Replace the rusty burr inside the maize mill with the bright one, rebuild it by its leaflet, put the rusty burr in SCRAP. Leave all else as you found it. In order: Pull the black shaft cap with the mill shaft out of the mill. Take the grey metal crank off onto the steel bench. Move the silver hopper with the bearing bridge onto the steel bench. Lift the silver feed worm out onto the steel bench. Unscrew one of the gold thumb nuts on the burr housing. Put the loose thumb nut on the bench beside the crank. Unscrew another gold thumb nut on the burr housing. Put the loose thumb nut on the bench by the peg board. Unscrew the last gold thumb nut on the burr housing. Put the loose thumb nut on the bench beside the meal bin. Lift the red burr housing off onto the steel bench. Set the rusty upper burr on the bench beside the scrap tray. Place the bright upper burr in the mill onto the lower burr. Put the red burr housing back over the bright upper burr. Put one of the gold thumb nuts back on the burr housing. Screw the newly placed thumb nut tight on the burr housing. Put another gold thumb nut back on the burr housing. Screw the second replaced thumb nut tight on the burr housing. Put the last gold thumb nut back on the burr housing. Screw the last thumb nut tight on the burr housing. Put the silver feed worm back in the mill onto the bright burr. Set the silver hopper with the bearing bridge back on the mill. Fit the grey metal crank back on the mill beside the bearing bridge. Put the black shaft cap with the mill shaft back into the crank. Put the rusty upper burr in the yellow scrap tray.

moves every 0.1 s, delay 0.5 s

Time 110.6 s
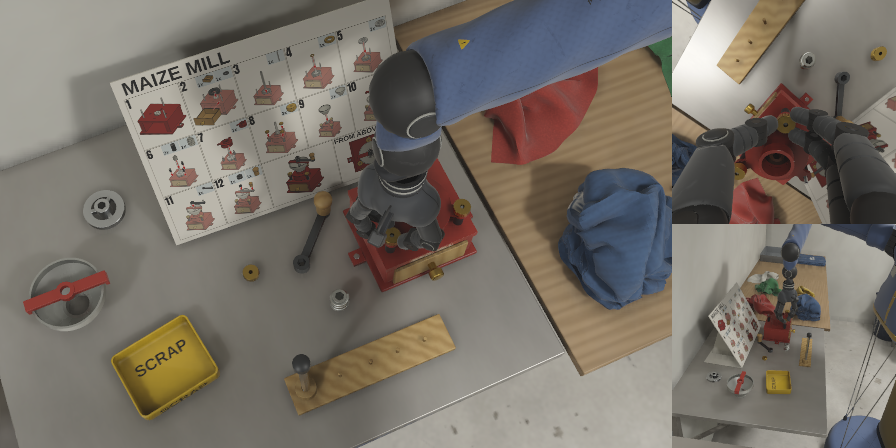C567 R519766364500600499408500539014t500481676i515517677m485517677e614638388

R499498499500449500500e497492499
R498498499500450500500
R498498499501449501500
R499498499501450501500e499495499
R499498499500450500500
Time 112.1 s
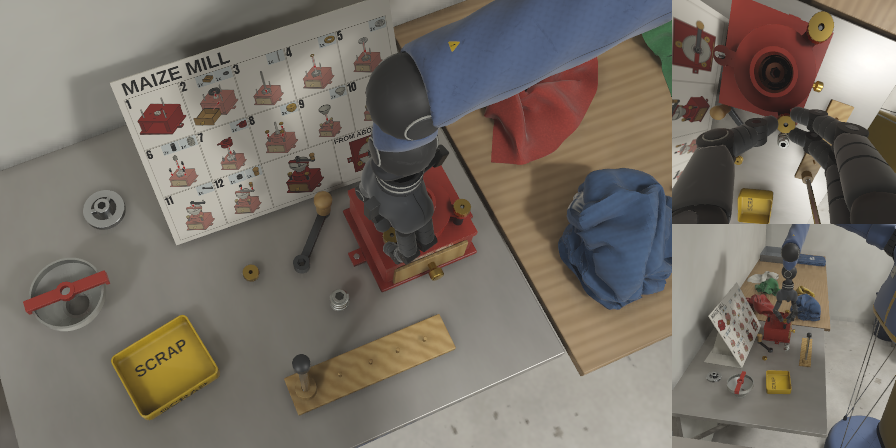C567 R518766364501600500575500433014t500481676i515517677m485517677e608627387

R500498498501450501500
R500498498500450501500e500494498
R500498498500450500500
R500498498500450500500e497492498
R501498499500450500500
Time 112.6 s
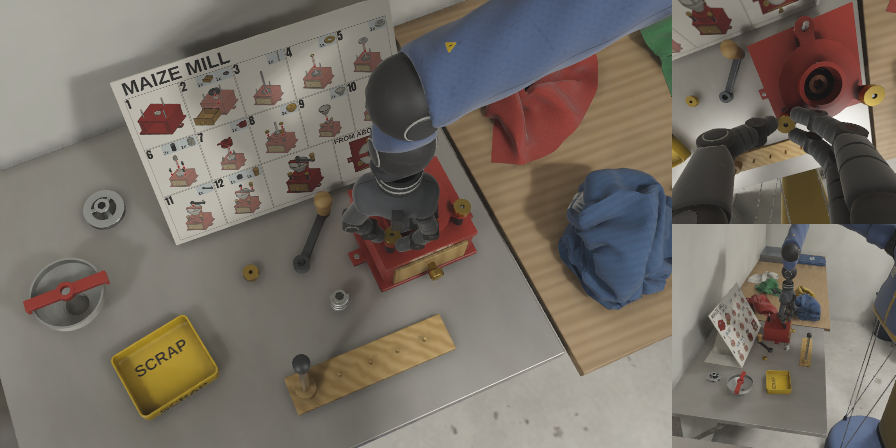C567 R518766364500600500599500510014t500481676i515517677m485517677e606624386

R501498499500450500500
R501498499500452500500t500510497i500494498m500493498e501494499
R500498499500466500500t500504499i500498499m500497499
Rt500499500i500501500m500501500e508509502
R499498499500513500500t500498499i500502500m500502500e515521504
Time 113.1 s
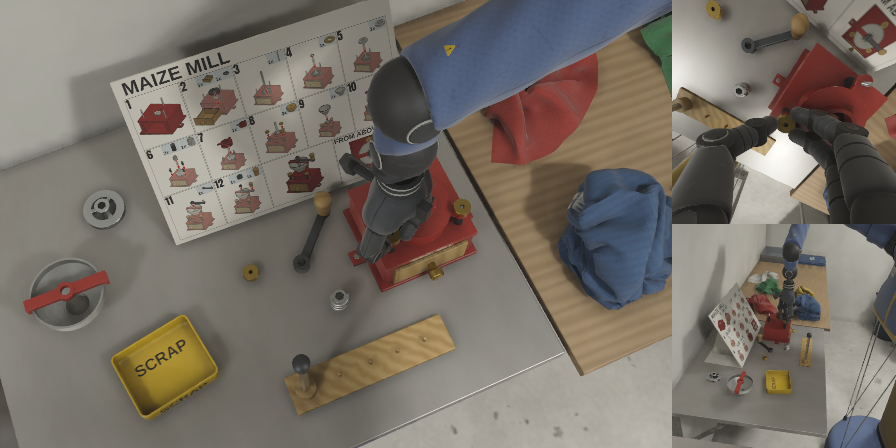C567 R518766363500600500552500585014t500481676i515517677m485517677e604620385

R499498499500537500500t500497499i500503500m500503500
R499497499500549500500
R498498498500550500500m500503500e505509502
R499498498500550500500i500502500m500503500
R499498499500550500500t500499501i500502500m500503500e505508501
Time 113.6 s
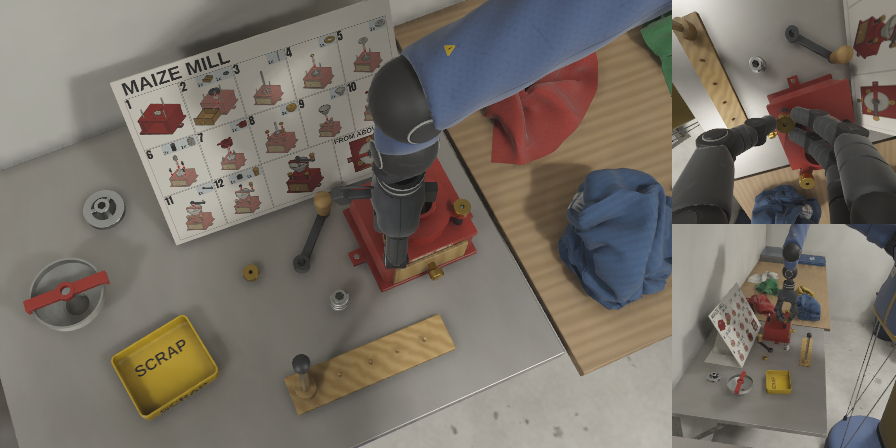C567 R518766363500600500500500600016t500479676i515518677m485518678e604618385

R500499499500551499500
R499499500500551499500i500502501e502507501
R499499500500550500500
R499498500500549500500
R500498499500550500500e506509501
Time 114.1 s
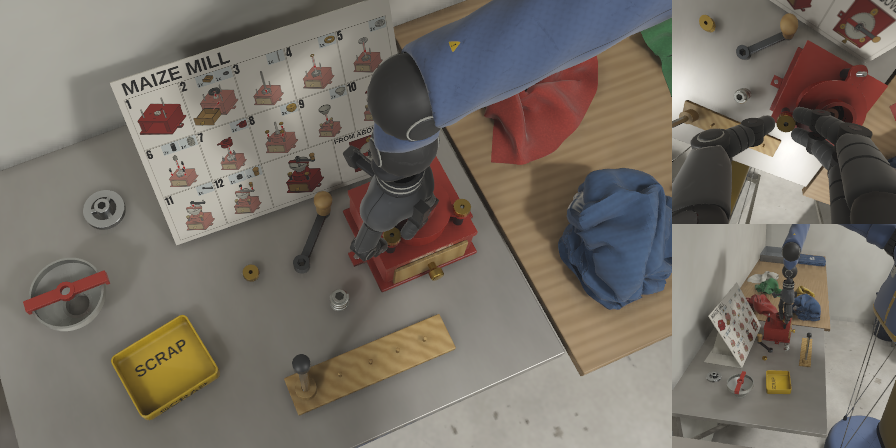C567 R518765363500600500576500565022t500477675i515521677m485521678e608624386

R500499499500551499500
R500499499500550499500t500499500e503507501
R500499499500550499500
R500498499501550500500e504506500
R501499499500550500500
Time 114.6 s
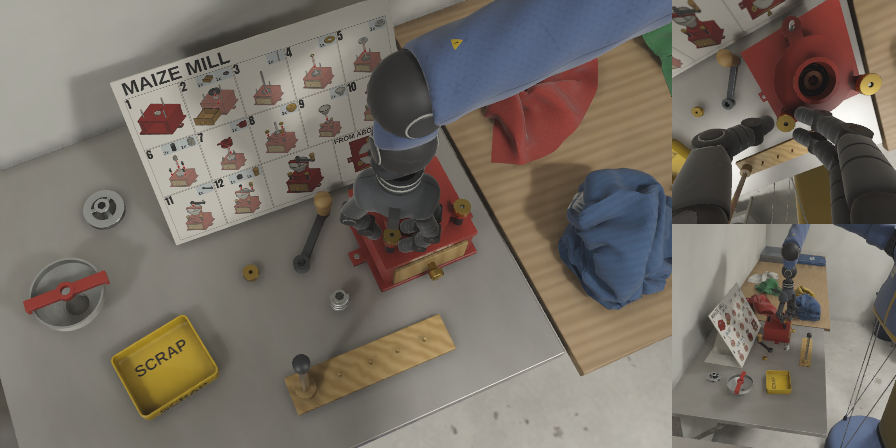C567 R518765364500600500598500479025t500476676i515523678m485523678e610628387

R501499499500550500500
R501499499500550499500e505509501
R500499498500550499500
R500498498500551500500e505507500
R500499498500551500500
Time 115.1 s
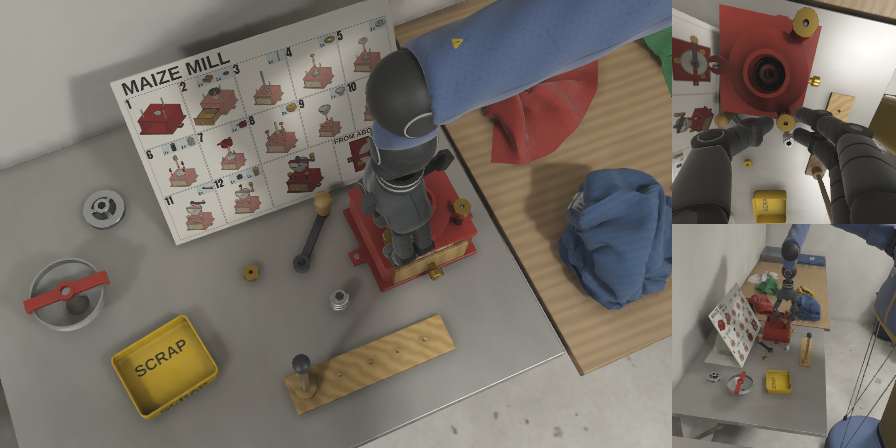C567 R518765364500600500543500410026t500475676i515523678m485523678e611631387

R500499498500549500500e504507500
R501499498500548499500
R500498498500547500500e502498499
R500499498500547500500
R500498498500548500500e505502500
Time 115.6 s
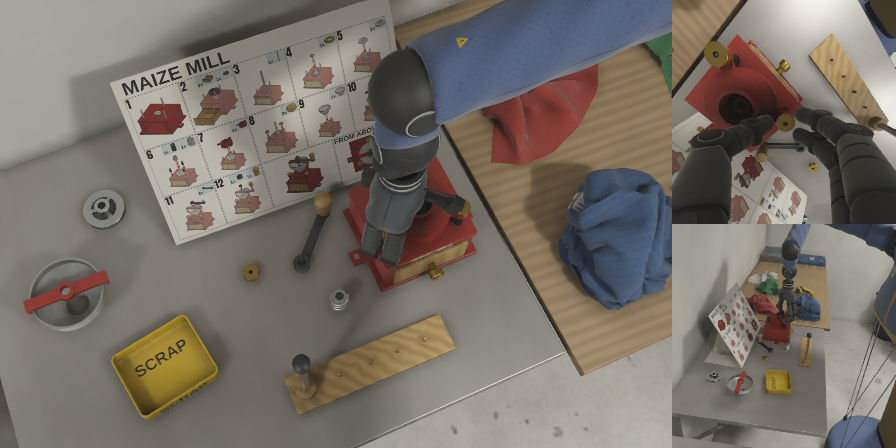C567 R518765364500600500453500412026t500475676i515523678m485523678e613635388

R500499497499547500500
R499498498500548500500e504505500
R500499498500548499500
R499499498500547499500e505507501
R499500498500547500500i500499500
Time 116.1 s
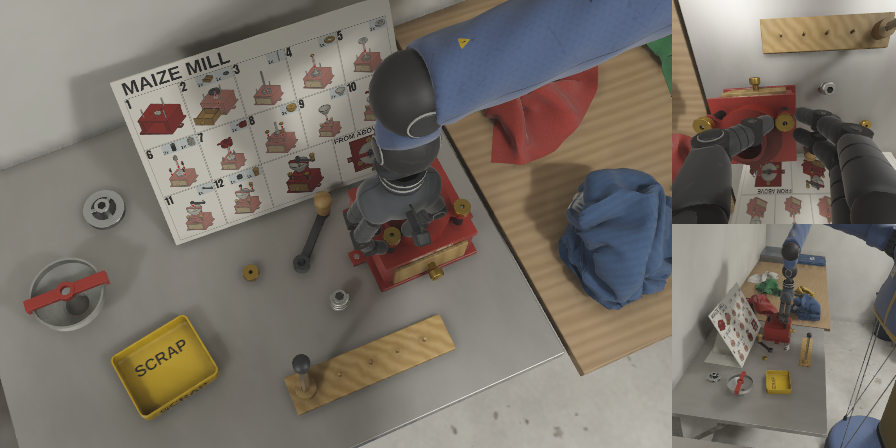C567 R519765364500600500401500488026t500475676i515523678m485523678e614637388

R499500498500537500500t500504500i500495500m500496500e504506500
R499500498500520500500
R499500498500507500500t500504500i500495500
Rt500504500i500497500m500496500
Rt500503499i500497499m500498499
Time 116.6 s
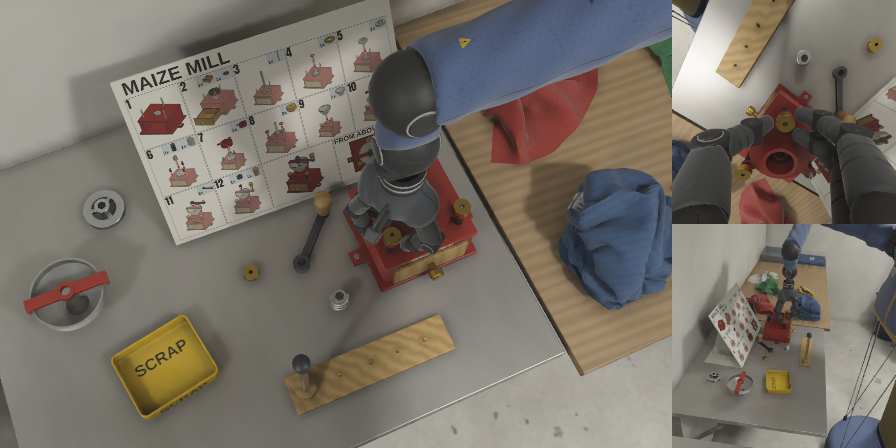C567 R519765364500600500421500562026t500475676i515523678m485523678e614639388

Rt500507497i500494497m500495498
Rt500512495i500490496m500491497
R500498499501488500500i500491497m500491497
R500498500501469500500m500491497e503497500
R500498500500456500500t500512496
R500498500500452500500e501494499
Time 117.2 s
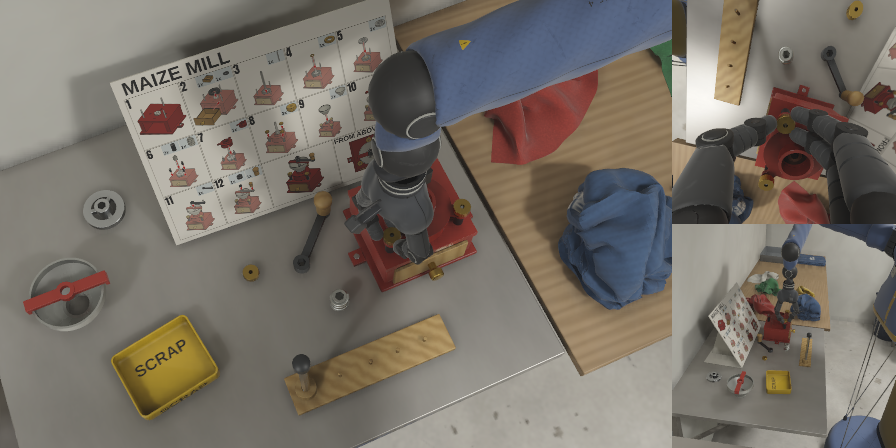C567 R518766363500600499441500580016t500479676i515518678m485519678e615641388

R500498500500452500500
R500498500500452500500e500494499
R499498500500452500500
R499498500500451501500e501495499
R499498500500450501500
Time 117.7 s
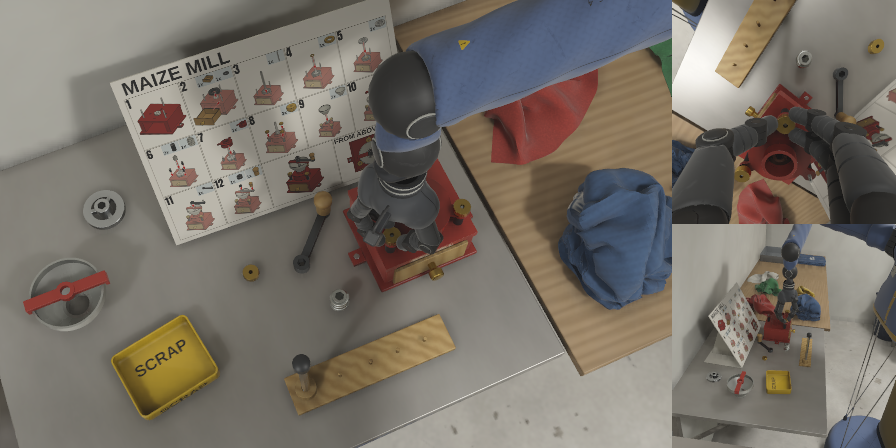C567 R519766363500600499411500546013t500481676i515515677m485517677e614640388

R498498500501450500500
R498498500501450500500e496493499
R498498500500450500500
R498498499500450500500
R497498499500449501500e498494499
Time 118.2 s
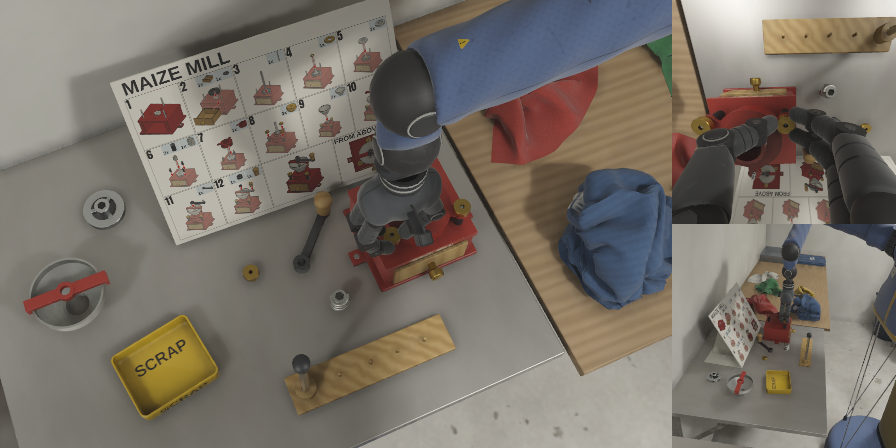C567 R519766364500600499408500460013t500481676i515516677m485517677e613636388

R497498499500450501500
R498498498501450501500
R498498498501450500500e499495500
R498498498500450500500
R498498497500450500500e498493499
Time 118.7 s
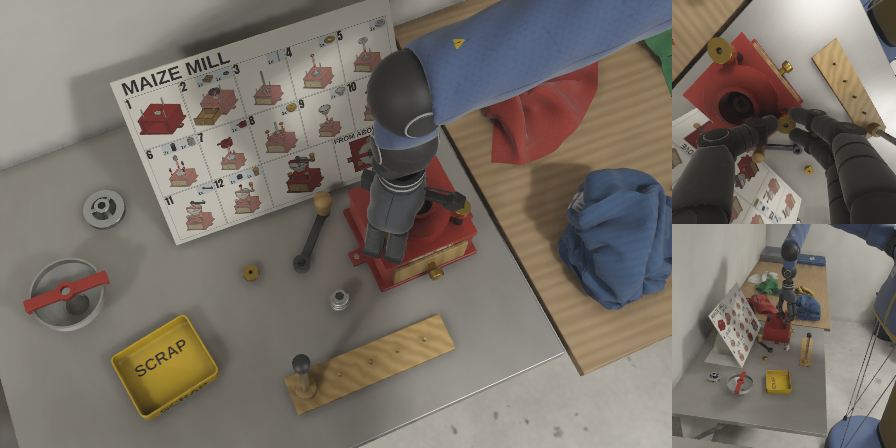C567 R519766364501600500476500403013t500481676i515516677m485518677e611633387

R498498497500450501500
R499498497500450501500e498493498
R499498497500449500500
R499498497500450500500
R500498497500450500500e500495499
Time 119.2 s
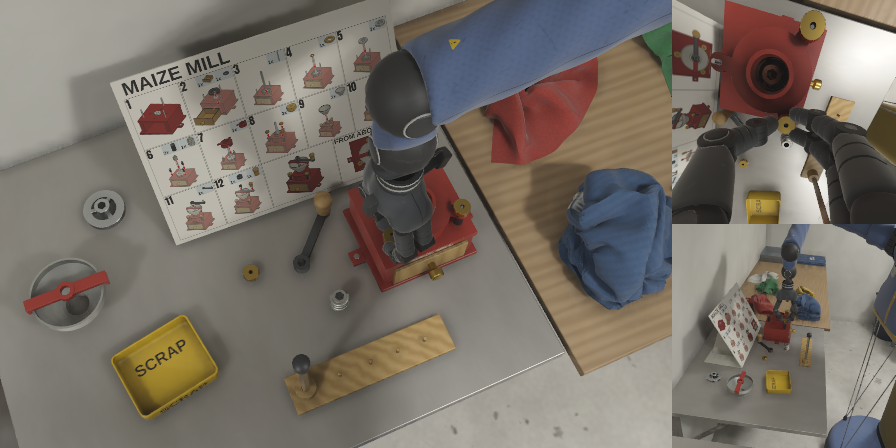C567 R518766364501600500563500422013t500481676i515516677m485518677e609629387

R500498497500450501500
R500498497500449501500e500493498
R501498497500450500500
R501498498501450500500
R501499498500450500500e500494499
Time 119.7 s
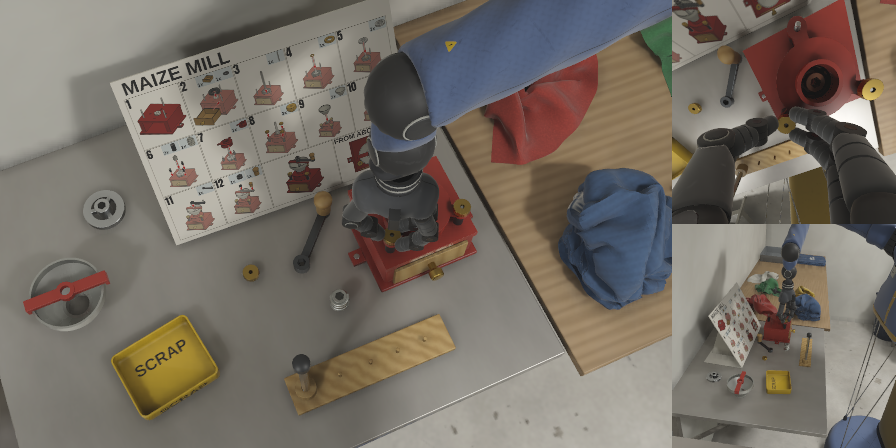C567 R518766364500600500599500511013t500481676i515516677m485518677e607624386

R501498498500450500500
R501498499500450500500
R501499499500460500500t500506498i500496499m500495499
R501498499500477500500t500501500i500500501m500500501
R500498499500501500500t500499500i500502500m500502500e512515503
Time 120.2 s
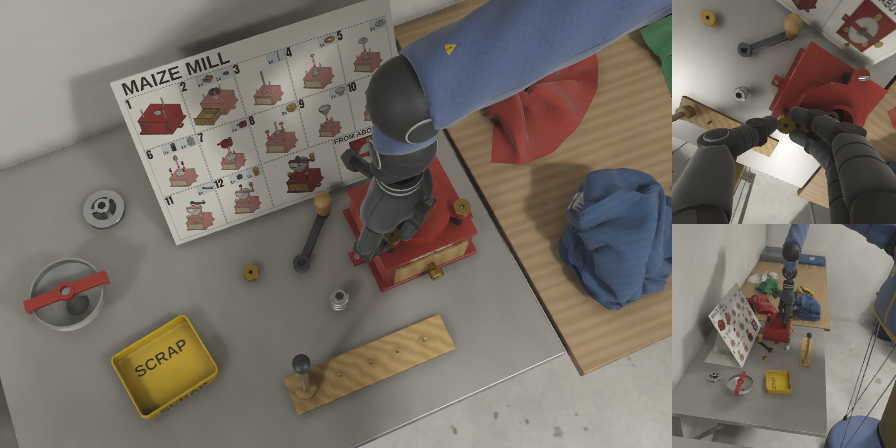C567 R518766363500600500559500581013t500481676i515516677m485518677e605621386

R500498499500527500500t500498500i500503500m500503500
R500498500500544500500t500497499i500504499m500504499
R499498499500549500500
R498498499500550500500e504508501
R498498499500550499500t500499500i500502500m500501500
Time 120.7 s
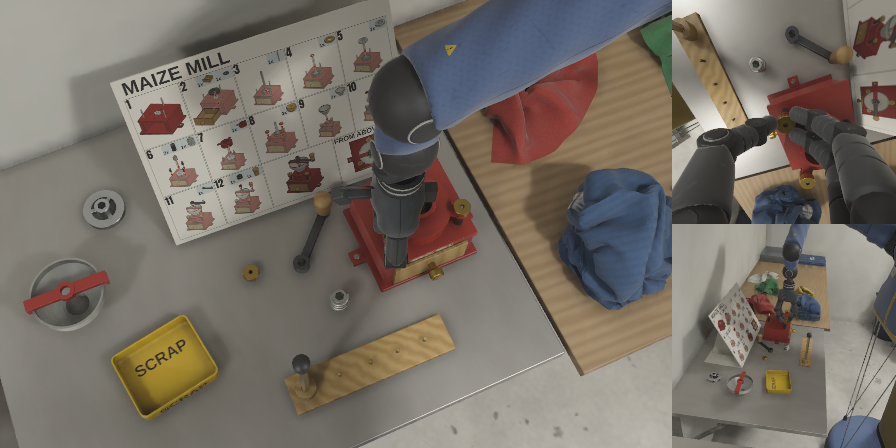C567 R518766363500600500498500600015t500480677i515517678m485519678e604619385

R498498499500550499500i500502500
R499499499500550500500t500499501i500502501e506509501
R500499500500550500500m500500501
R500498500500550500500i500502501
R500499499500550499500i500501500e503507501
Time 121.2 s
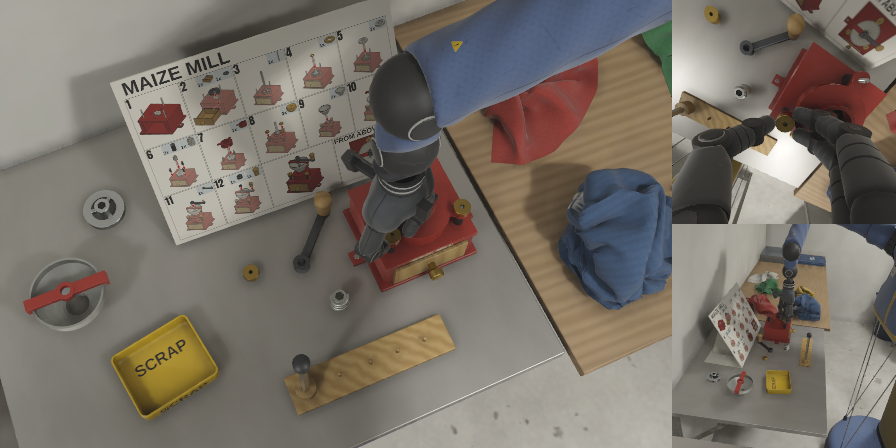C567 R518765364500600500570500571022t500477676i515521677m485523677e608626386

R500499499500551499500
R499498499501550500500t500499500
R500499499500549500500e504508500
R501499499500550499500m500501500
R500499499500551499500
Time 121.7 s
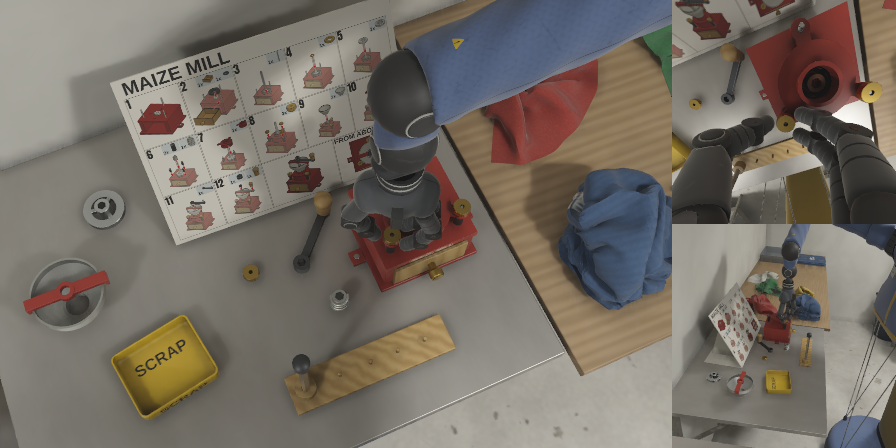C567 R518765364500600500599500488025t500476677i515523678m485523678e610630387

R500499499500550500500e505509500
R501499499500549500500
R501498499500550500500e506507500
R500499498500550500500
R500499498500549499500e504507501
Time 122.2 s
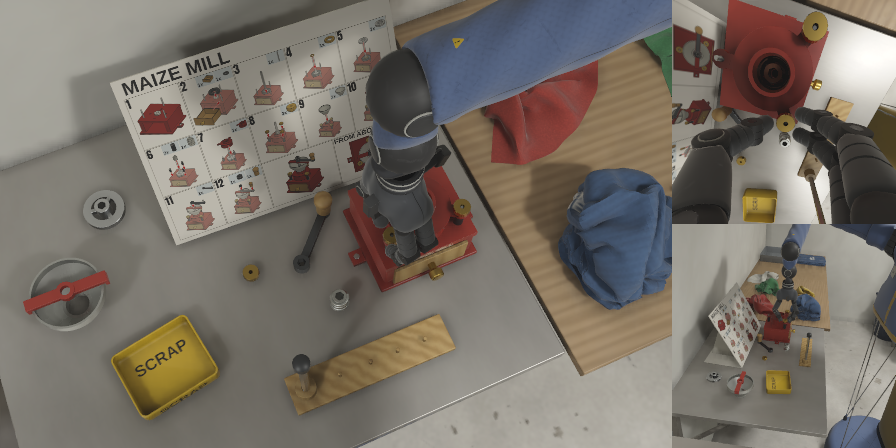C567 R518765364500600500550500413026t500475677i515523678m485523678e611632387

R501500498500547499500e502502500
R500498499500547500500e503498499
R500498498500548500500
R501499497500550500500e506505500
R501499497500549500500
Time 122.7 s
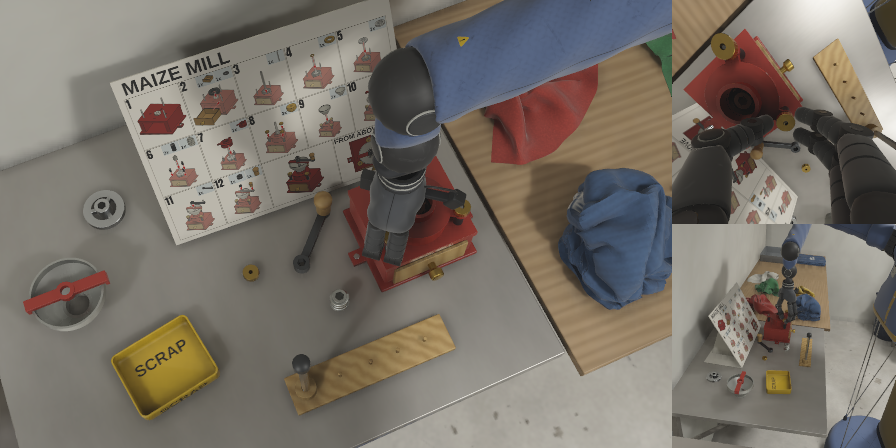C567 R518765364500600500462500407026t500475677i515523678m485524678e613636388

R499498498500548500500e504506500
R499499498500548500500
R499499498500548499500e505507501
R500499498499548499500
R499499498500548500500e504506500
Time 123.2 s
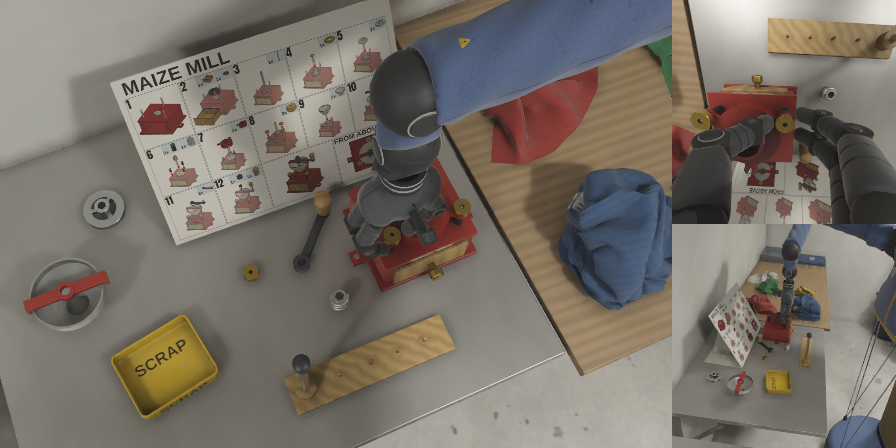C567 R519765364500600500405500470026t500475677i515523678m485524678e614637388

R499500498500544500500t500505500i500495500m500494500
R499500498500529500500
R499500498500513500500t500505500i500495500m500494500
Rt500501499i500500499m500499499
Rt500505498i500497499m500497498
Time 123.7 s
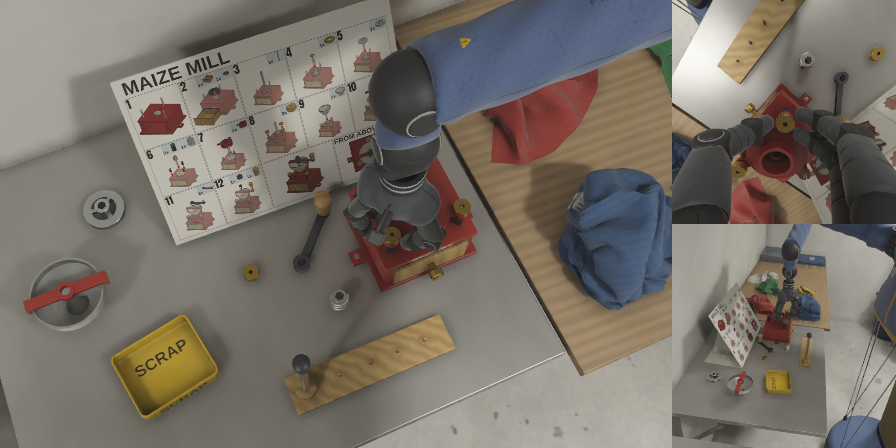C567 R519765364500600499416500554026t500475677i515523678m485524678e615640388

Rt500510496i500494498m500493497
Rt500513495i500492497m500491497
R500499499500496500500
R500499499500479500500t500512495i500493497m500491497e500497499
R500498499501462500500t500511496i500494498m500492497
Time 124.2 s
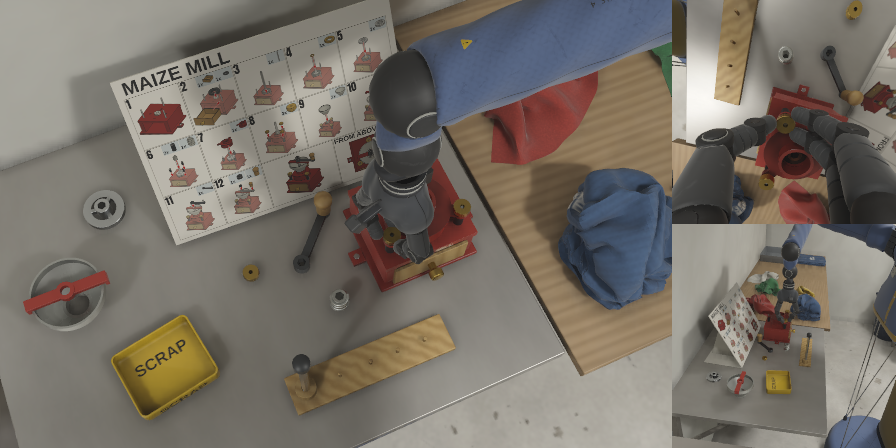C567 R519766363500600500441500581018t500478677i515519678m485519678e615642388

R500498500501453500500t500509497i500495499m500494498
R499498500500452500500t500510497i500494499m500493498e502495500
R499498500500452500500t500511496i500493498m500492498
R499499500500452500500t500512495i500492497m500491497e501494500
R499499500500452500500t500513495m500492497
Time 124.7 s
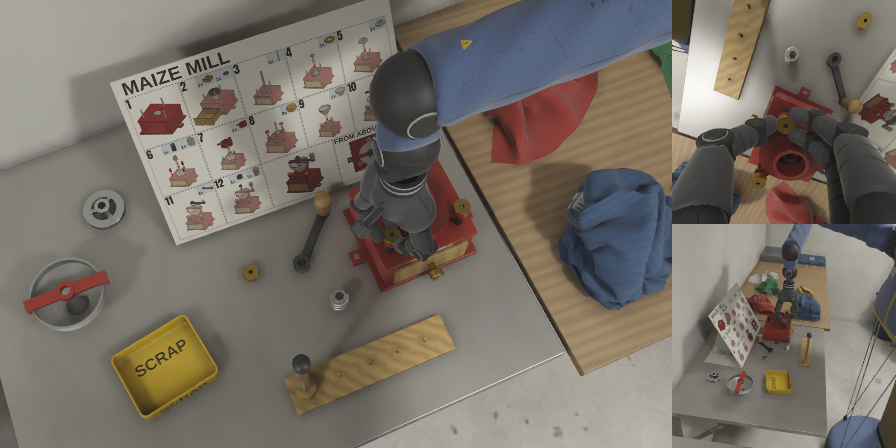C567 R519766363500600499426500567014t500481676i515516677m485517677e615641388

R499499500500451500500e499494499
R499499500500450501500
R498498499500450501500
R498498499501450500500e497494500
R498499499501449500500
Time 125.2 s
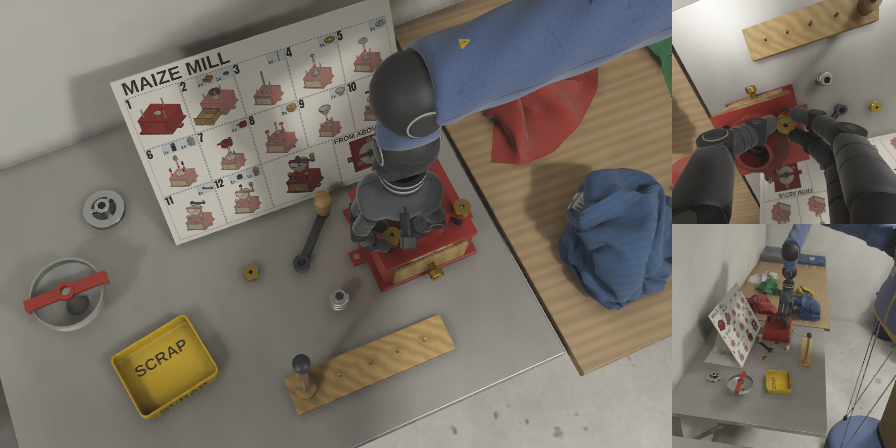C567 R519766364500600499401500486014t500480676i515516677m485517677e614638388

R498499499500450500500e499494500
R498499499500450500500
R498498498500449500500e497493499
R498498498500450501500
R498499498500450501500e500495499
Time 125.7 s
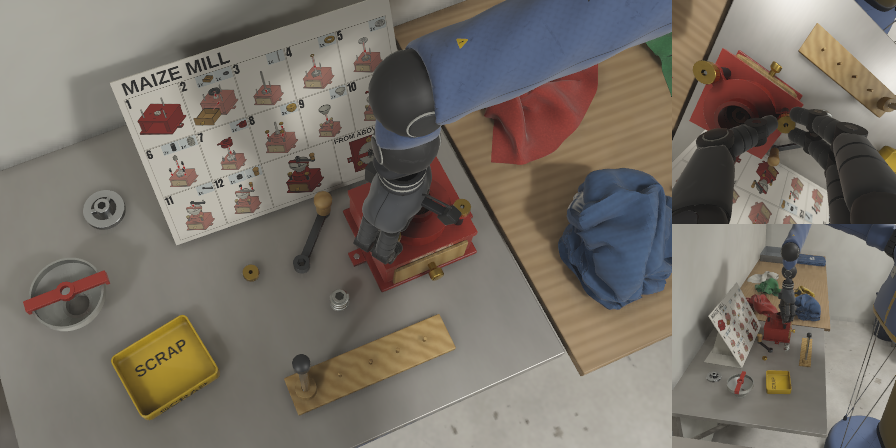C567 R519766364500600500451500413013t500481676i515517677m485517677e613635388

R499499498501451500500
R499498497501450500500e497493499
R499499497500450500500
R499499497500450500500
R500498497500450501500e501496499
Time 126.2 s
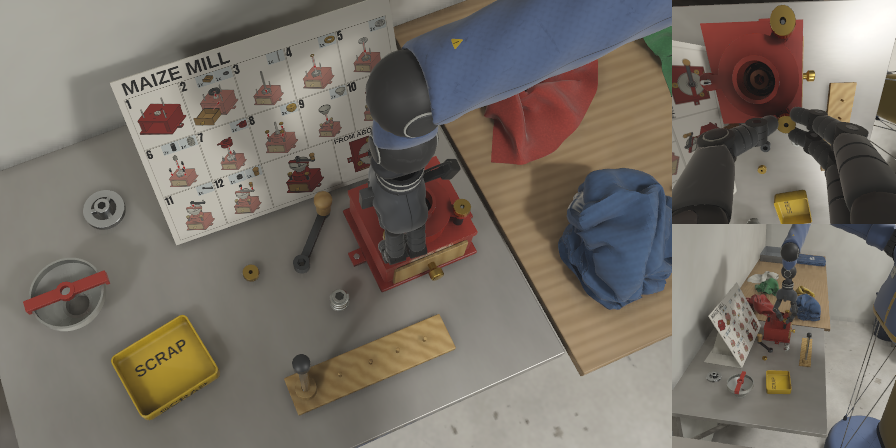C567 R518766364500600500540500408013t500481676i515517677m485517677e611632387

R500499498500450501500
R500499498500449500500e499493499
R500498498500450500500
R500498498500450500500e501494499
R501499498500450501500
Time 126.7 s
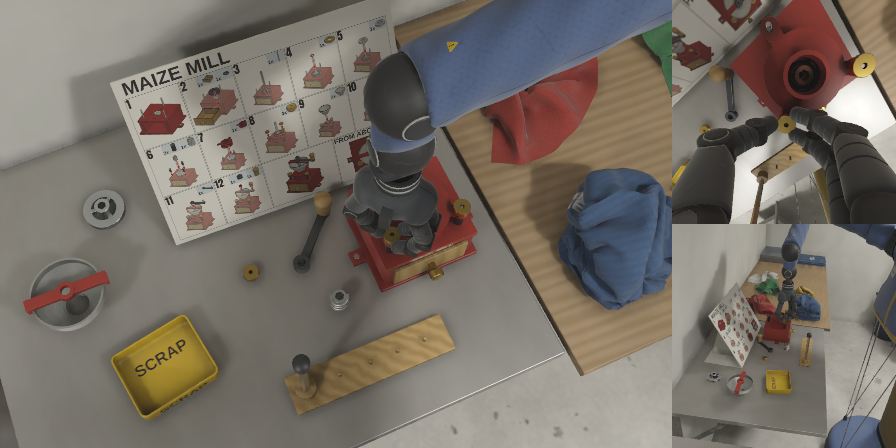C567 R518766364500600500597500475013t500481676i515517677m485517677e608628387

R501499498500450501500e500494498
R501498499500450500500
R501498499501450500500
R500499499500453500500t500509497i500493498m500494498e499495499
R500499499500468500500t500503499i500498499m500498499
